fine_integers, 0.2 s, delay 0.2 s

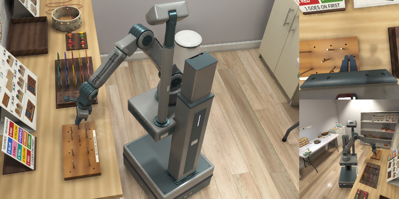R 81 568 81, 14 31 -94, 92 -40 0, 4. Base. Camera -1066 977 1458, 56 -42 -71, -56 -82 4
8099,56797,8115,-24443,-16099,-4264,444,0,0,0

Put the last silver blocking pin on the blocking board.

8080,56807,7262,-24448,-16115,-4248,43,15,5,1
